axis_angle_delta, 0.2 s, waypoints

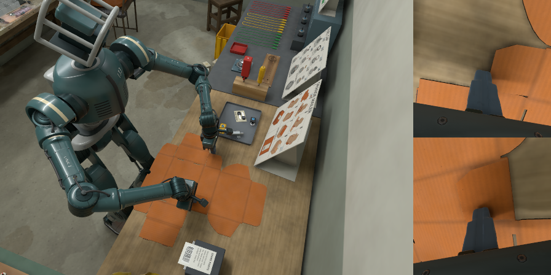R 538 -86 22, 11 37 -92, 23 -91 -34, 0. L 491 176 25, 16 7 -98, 21 -98 -3, 0. Base. Camera 804 -584 1100, -27 58 -77, 88 47 5

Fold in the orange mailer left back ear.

right position: -0.1 0.1 -0.6; rotation: -0.94 0.34 0.01 0.2
left position: 0.7 -1.4 1.9; rotation: -0.95 -0.22 -0.21 2.5
base: 0.0 0.0 0.0
